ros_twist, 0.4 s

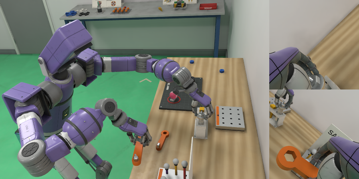R 518 -64 202, 1 0 -100, 93 36 0, 24, tips 16 26 125, 23 65 125, 7 65 125, -10 43 56. L 671 272 133, 0 0 -100, -100 0 0, 34, tips 15 -22 124, 24 -71 125, 7 -71 125, -10 -40 60. Base. Camera 952 -697 970, -46 69 -55, 87 49 -12

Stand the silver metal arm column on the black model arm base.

right_twist: {linear: {x: 0.000, y: 0.000, z: 0.000}, angular: {x: 0.00, y: 0.00, z: 0.00}}
right_gripper: {position: 0.010}
right_thumb: {thumb_x: 0.000, thumb_y: 0.000, thumb_z: 0.000}
right_index: {index_x: 0.000, index_y: 0.000, index_z: 0.000}
right_middle: {middle_x: 0.000, middle_y: 0.000, middle_z: 0.000}
right_ring: {ring_x: 0.000, ring_y: 0.000, ring_z: 0.000}
left_twist: {linear: {x: -0.003, y: -0.002, z: 0.144}, angular: {x: 0.00, y: 0.00, z: 0.00}}
left_gripper: {position: 0.020}
left_thumb: {thumb_x: 0.000, thumb_y: 0.000, thumb_z: 0.000}
left_index: {index_x: 0.000, index_y: 0.000, index_z: 0.000}
left_middle: {middle_x: 0.000, middle_y: 0.000, middle_z: 0.000}
left_ring: {ring_x: 0.000, ring_y: -0.005, ring_z: -0.008}
cmd_vel: {linear: {x: 0.000, y: 0.000}, angular: {z: 0.000}}
